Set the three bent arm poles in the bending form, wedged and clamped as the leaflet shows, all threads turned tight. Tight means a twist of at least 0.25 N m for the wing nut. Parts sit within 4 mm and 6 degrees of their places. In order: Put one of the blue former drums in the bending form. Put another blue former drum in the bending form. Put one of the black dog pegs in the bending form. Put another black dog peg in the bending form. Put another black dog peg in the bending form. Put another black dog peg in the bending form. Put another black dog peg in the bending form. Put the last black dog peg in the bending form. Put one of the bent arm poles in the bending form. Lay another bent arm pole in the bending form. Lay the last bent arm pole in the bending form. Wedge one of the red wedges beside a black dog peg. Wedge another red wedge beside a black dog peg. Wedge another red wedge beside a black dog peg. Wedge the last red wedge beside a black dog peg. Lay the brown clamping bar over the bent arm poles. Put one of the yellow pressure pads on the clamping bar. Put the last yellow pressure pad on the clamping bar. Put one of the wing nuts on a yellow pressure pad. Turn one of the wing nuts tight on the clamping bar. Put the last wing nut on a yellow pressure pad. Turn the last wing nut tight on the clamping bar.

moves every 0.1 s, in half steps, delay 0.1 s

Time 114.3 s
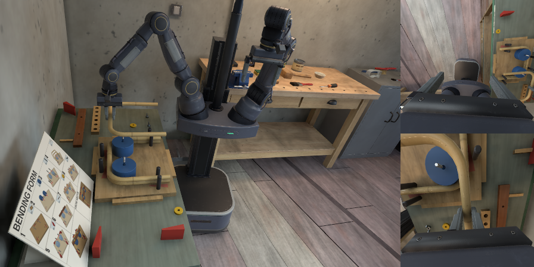C532 R418678532500600501404500473019e462566569 L570587490500600500400500491110e603561553

R530500390
R528500391
R530498390e477534447
R530500396
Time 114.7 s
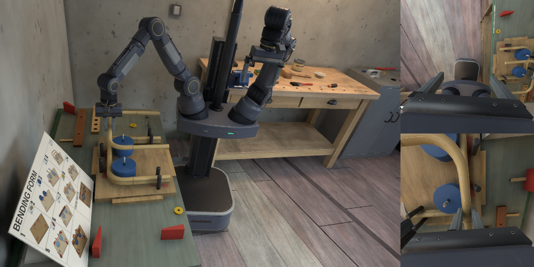C532 R424678508500600500404500473019e458571560 L570587490500600500400500491110e603561553

R525508406
R518524438
R510538468
R504536490
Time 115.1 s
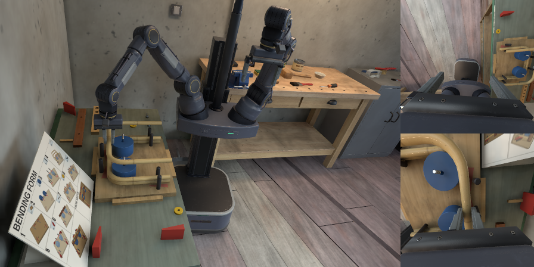C532 R429681489500600501404500473019e454578549 L570587489500600500400500491110e603561553

R503522500
R503510503
hold
hold
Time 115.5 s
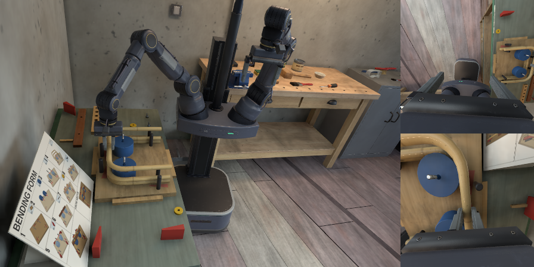C532 R429687487500600500404500473019e453581546 L570587490500600500400500491110e603561553

hold
R500504503501500499500
R497512503
R499520504501502499500
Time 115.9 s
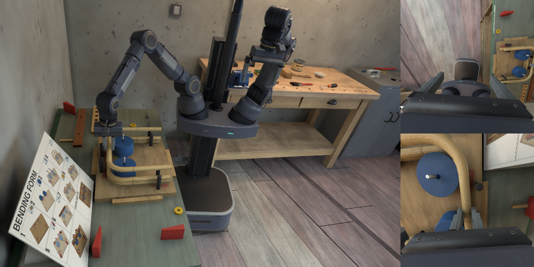C532 R429688488500600501404500473019e453581546 L570587490500600500400500491110e603561553

R500522503
R503526503
R503526503
R503524503
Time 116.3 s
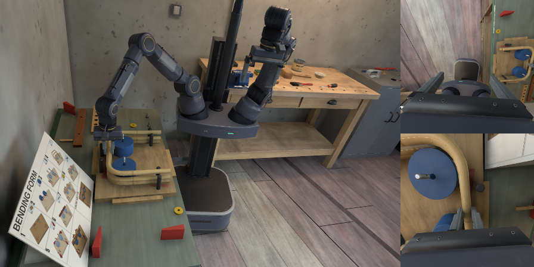C532 R429694488500600501403501474019e451584544 L570587490500600500400500491110e603561553

R504518501
R504508501
hold
R503498503
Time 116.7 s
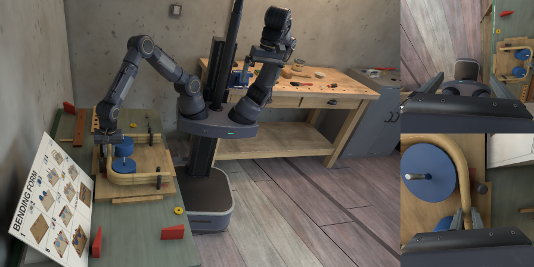C532 R429697488500600501403500474019e451586542 L570587490500600500400500491110e603561553

hold
R503498503500500500513
hold
hold
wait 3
